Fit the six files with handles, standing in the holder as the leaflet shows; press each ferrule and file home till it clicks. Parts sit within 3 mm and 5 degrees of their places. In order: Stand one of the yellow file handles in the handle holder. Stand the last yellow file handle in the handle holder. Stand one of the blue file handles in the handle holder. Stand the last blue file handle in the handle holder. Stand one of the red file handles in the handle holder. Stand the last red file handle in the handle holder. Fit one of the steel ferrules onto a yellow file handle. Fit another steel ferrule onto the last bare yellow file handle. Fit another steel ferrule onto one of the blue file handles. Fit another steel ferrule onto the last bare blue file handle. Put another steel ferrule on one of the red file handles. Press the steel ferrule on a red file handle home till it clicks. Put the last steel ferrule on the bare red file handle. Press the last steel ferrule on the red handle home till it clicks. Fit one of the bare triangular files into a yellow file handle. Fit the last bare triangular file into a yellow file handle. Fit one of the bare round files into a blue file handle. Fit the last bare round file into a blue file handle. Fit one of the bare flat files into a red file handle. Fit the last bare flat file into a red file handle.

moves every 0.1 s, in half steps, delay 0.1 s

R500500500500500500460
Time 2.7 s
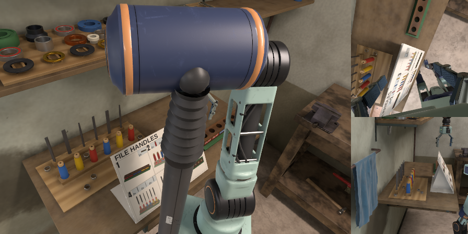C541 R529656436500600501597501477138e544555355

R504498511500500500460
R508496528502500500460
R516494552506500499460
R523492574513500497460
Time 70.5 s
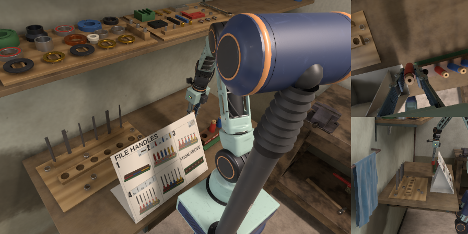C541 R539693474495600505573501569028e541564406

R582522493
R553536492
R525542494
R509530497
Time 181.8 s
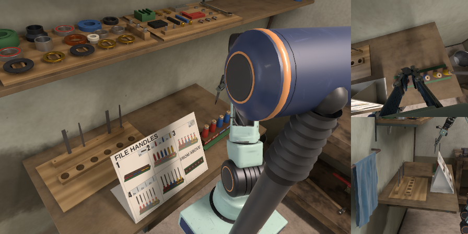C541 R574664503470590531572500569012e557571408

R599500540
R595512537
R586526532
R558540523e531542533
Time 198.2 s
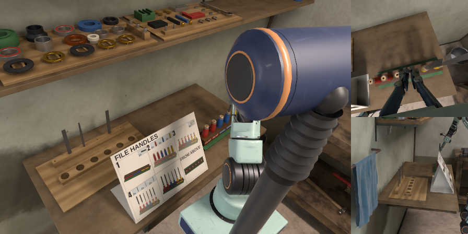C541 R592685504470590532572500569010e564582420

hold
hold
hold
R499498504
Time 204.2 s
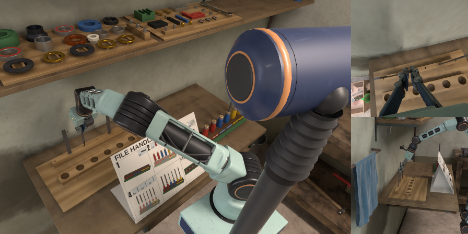C541 R411695444469590531572500570008e484598361

R579454521e542442501
R596470527e546442508
R602482528e550444516
R600488528e550450520
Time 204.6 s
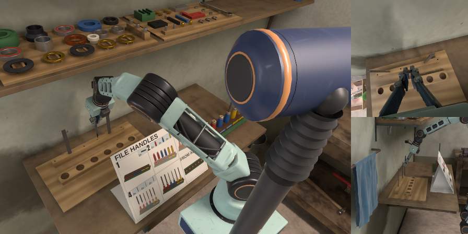C541 R429686449469590532572500570008e494585362

R602490528e552454523
R602488528e552456523
R603488527e553460523
R603486526e554464521
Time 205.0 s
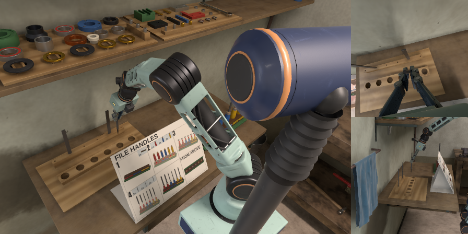C541 R452683456469590532572500570008e506574367

R600484528e554468521
R602484528e555472520
R601484526e553474517
R603480526e552476515
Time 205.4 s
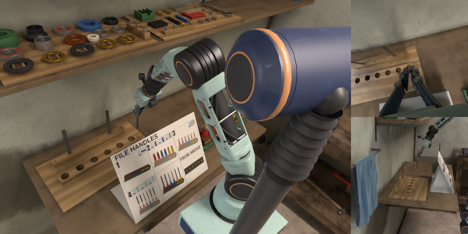C541 R474680462469590532572500569008e519566372

R603478527e550480514
R601480526e546484513
R600480528500502500500e543486511
R600480528e540490513
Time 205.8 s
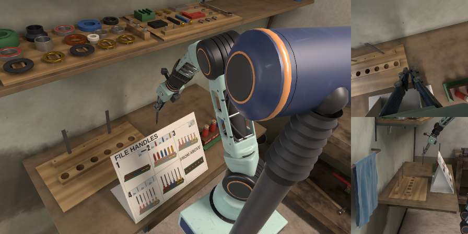C541 R497675468470590532572500569008e530561375

R602478528e536492513
R605476527e531494514
R600478528e526498517
R602478528
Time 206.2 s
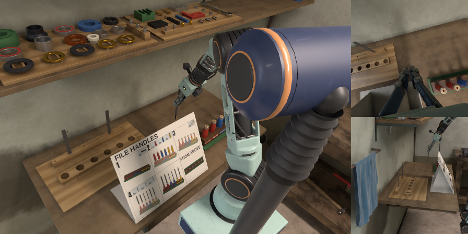C541 R520670474470590532572500569008e539559378

R602480528
R602480528
R600482530
R602484530
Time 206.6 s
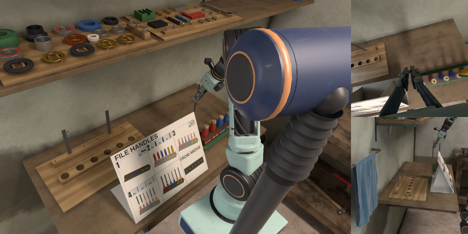C541 R543665481470590532572500569008e544559383

R602488530
R603490533500502500500e514522555
R600498534e517528560
R595514532e524532562
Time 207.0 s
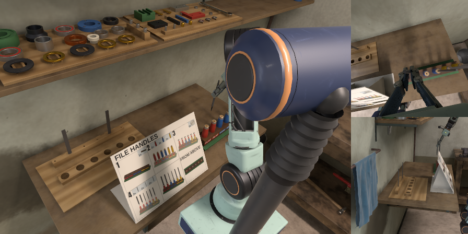C541 R566663488470590532573500569008e548563393

R581530530e527534561
R556542522e520530550
R528546511
R510532503
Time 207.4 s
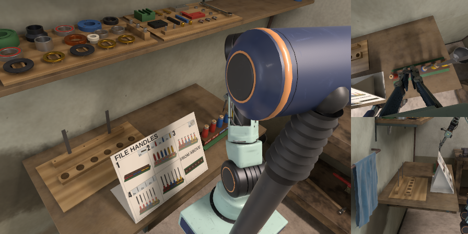C541 R581670493469590531573501569008e553570407

R502514501
hold
hold
hold
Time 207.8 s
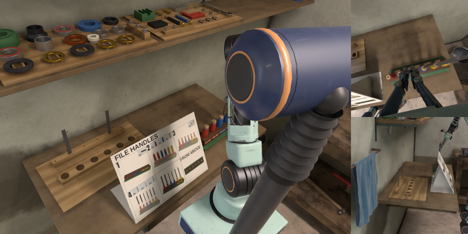C541 R581674494470590532573500569008e554572409

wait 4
R497506501
R496512501
R496514501
R498516499
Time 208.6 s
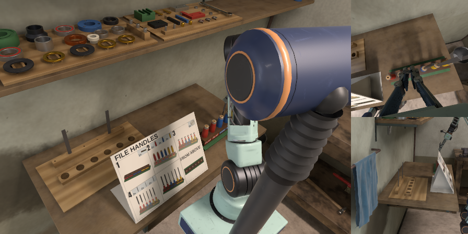C541 R581675494470590532573500569008e554572409

R500520500
R502524501
R500526500
R500528500
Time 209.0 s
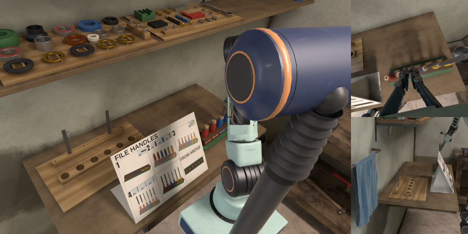C541 R581680494470590532573500568008e554574411

R500524500
R500520500
R500514500
R500512500
